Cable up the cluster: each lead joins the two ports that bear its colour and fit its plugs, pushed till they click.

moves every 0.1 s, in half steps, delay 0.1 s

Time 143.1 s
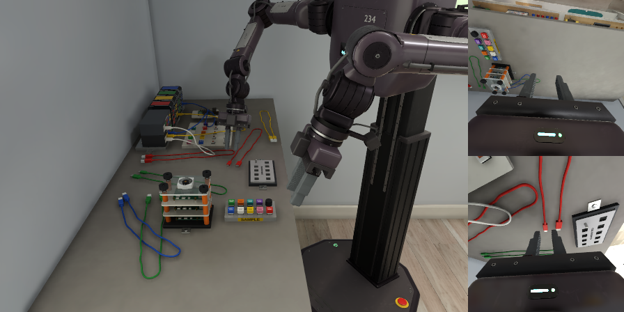C528 R491649540487591460595500470022e524545626 L523601395462593499500499400040e623538392

R500510496500502500500
R497522492502504500500
R495530489
R495532487502502498500
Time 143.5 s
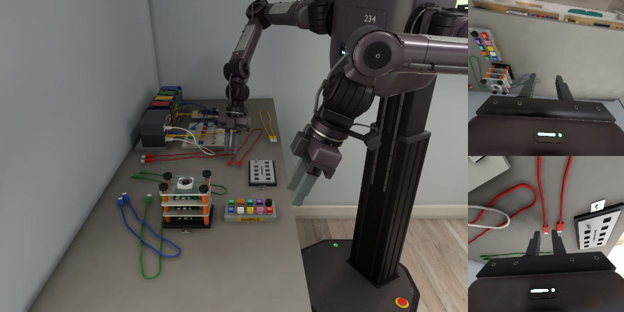C528 R490653538487591461595500468022e522546624 L523601395462593499500499400040e623538392

R497530486
R497524488500502500500
R499518494
R502510500
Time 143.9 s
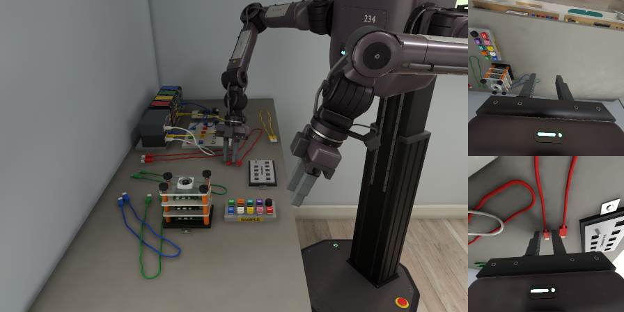C528 R489659535487591462594500467022e517548619 L523601395462593499500499400040e623538392

hold
R502502502500500500477
hold
hold
hold
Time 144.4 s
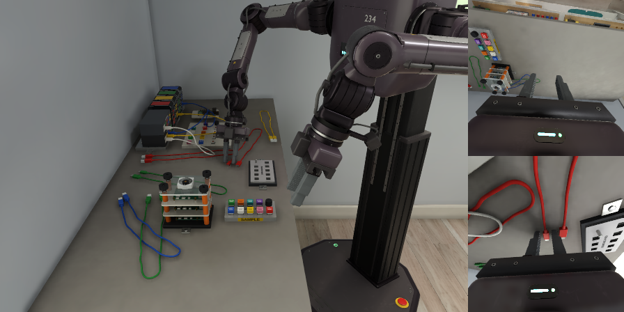C528 R489660535487591461594500467022e517549619 L523601395462593499500499400040e623538392

hold
hold
hold
hold
R502482504
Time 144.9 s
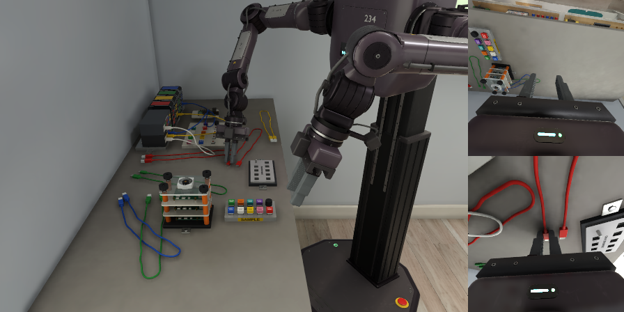C528 R489660535487591462594500467011e517549619 L523601395462593499500499400040e623538392

R501460510500504500500
R495440533500520500500
R490430559500536500500
R486430578500546500500
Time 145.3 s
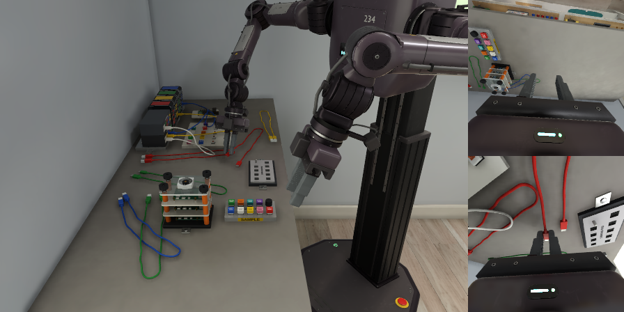C528 R488650540483591463590500457011e522546624 L523601395462593499500499400040e623538392

R485436586500552500500
R485440586500554500500
R483440586500554500500
R483438586500554500500e571496526
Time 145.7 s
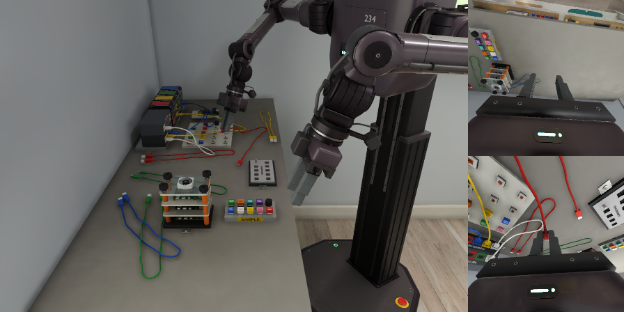C528 R484634562468591474563500422011e544541637 L523601395462593499500499400040e623538392

R483438586502554500500e560506520
R483442588502552500500
R480448591500548500500
R474460593500540500500
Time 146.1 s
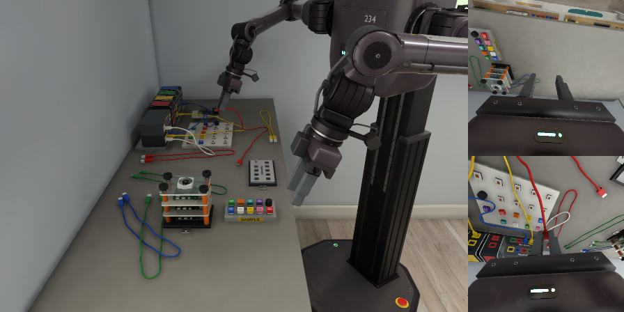C528 R480623579461591487532500405011e555541640 L523601395462593499500499400040e623538392

R468472596500530500500
R462490597500518500500e518502502
R458506597e510506501
R454522594502496500500
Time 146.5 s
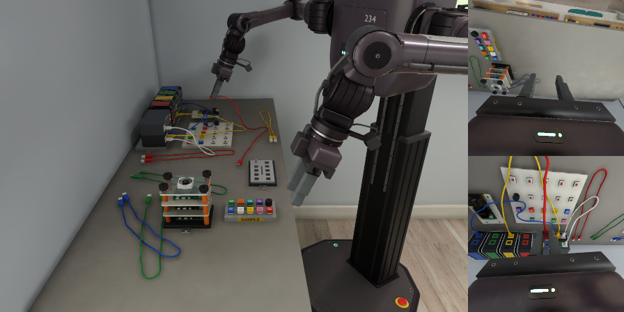C528 R471619603460591494513499401011e563542642 L523601395462593499500499400040e623538392

R453532588502486500500
R451540584500482502500
R449542582500484502500
R446548574500490500500
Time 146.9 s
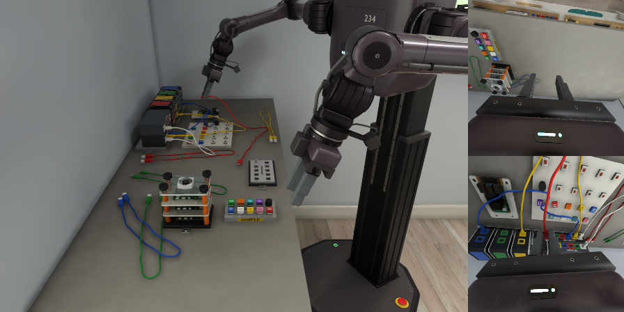C528 R461626620461592490522499403011e560541641 L523601395462593499500499400040e623538392

R440554559
R436562525502516502500
R434566489502534502500
R439564460502538502500
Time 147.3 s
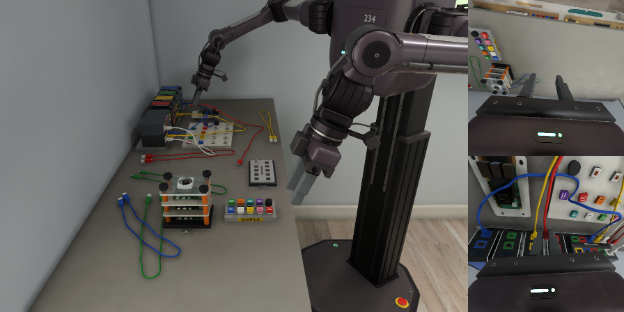C528 R447640630461592493517499402011e545541637 L523601396462593499500499400040e623538392

R450556445500534502500
R466540449500522500500
R480524462
R492510479
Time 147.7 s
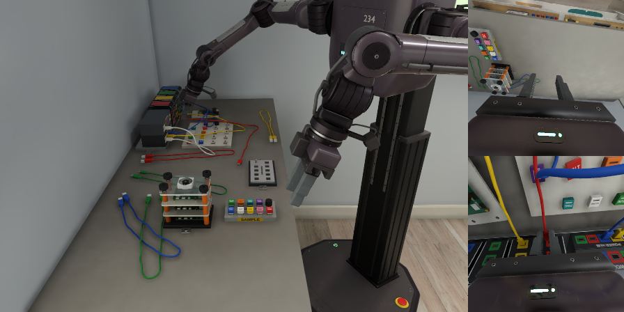C528 R436651620460592501497500400011e528544629 L523601395462593499500499400040e623538392

R501502494
hold
hold
hold
